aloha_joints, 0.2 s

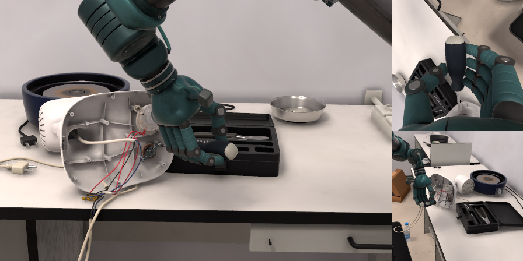R joints -60 48 86 56 60 -115, 430 367 132, 15 -56 -81, -58 62 -53, 24, tips 0 -24 145, 35 18 146, 12 19 146, -12 18 146, -35 16 147. Camera -571 403 510, 94 -1 -33, 0 -100 2
[-1.048, 0.845, 1.498, 0.983, 1.053, -2.011, 0.19, 0.000, -0.024, 0.145, 0.035, 0.018, 0.146, 0.012, 0.019, 0.146, -0.012, 0.018, 0.146, -0.035, 0.016, 0.147]

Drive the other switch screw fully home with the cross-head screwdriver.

[-1.048, 0.846, 1.492, 0.988, 1.055, -2.016, 0.07, 0.000, 0.004, 0.133, 0.035, 0.006, 0.142, 0.012, 0.005, 0.140, -0.012, 0.008, 0.143, -0.035, 0.006, 0.143]
